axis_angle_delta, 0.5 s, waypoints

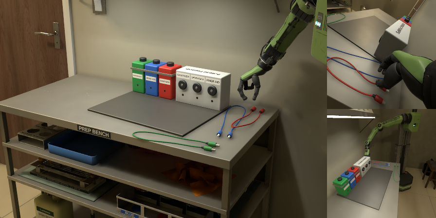R 107 -696 75, -3 17 -98, 85 -52 -11, 24, tips 15 27 124, 24 66 125, 6 67 125, -10 40 66. Base. Camera 552 985 654, -4 -94 -35, -100 5 0

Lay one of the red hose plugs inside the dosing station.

position: -3.8 -3.6 -0.4; rotation: -0.74 0.64 -0.19 13.9; gripper: 2.4; thumb: 0.0 -0.1 0.0; index: 0.0 -0.1 0.0; middle: 0.0 0.0 0.0; ring: 0.0 0.0 -0.1
base: 0.0 0.0 -0.1
